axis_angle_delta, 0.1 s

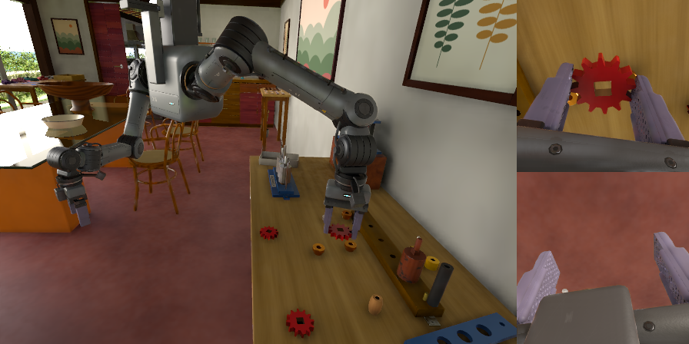R 461 42 783, 0 0 -100, 0 -100 0, 94. L 73 789 919, 0 0 -100, 43 -90 0, 55. Base. Camera 617 1002 1303, -68 -62 -40, -68 73 4

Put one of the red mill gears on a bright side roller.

right position: 0.0 0.0 0.0
left position: -0.9 -1.9 4.3; rotation: -0.11 0.05 -0.99 1.5; gripper: 4.3
